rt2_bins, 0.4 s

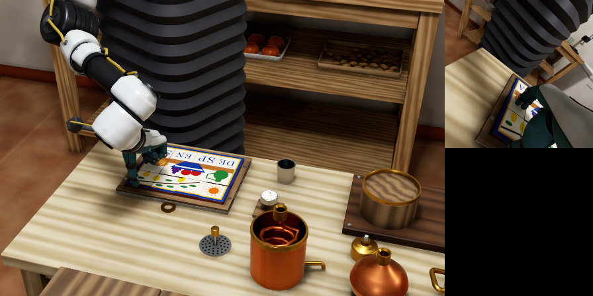R 285 -372 801, -4 8 -100, -47 88 9, 63, tips 15 8 124, 24 86 126, 6 86 125, -10 40 66, -21 39 60. Base. Camera 1172 -1010 1579, -59 59 -56, 71 71 0

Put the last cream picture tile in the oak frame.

0 118 119 174 125 126 128 89 128 128 128 128 128 128 128 128 128 128 128 128 128 128 128 128 128 128
